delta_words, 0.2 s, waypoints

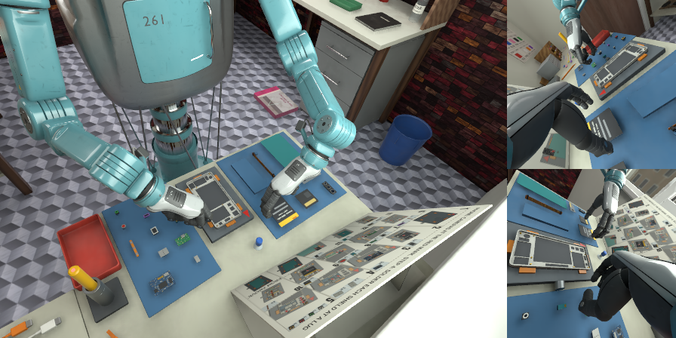R -98 596 313, 1 100 1, 99 -1 -12, 9, tips 18 30 106, 18 64 107, 6 43 74. L 118 589 382, 0 100 -1, 76 1 65, 81, tips 15 1 124, 21 -94 125, 4 -94 125. Base. Camera 641, 7 77 63, 100 -9 0

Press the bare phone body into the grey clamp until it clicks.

R right 13 down 5 away 33 cw 18 close 1t500500500i500500500m500500499 L right 5 near 1 cw 1t500500500i500500500m500500500 B500500500
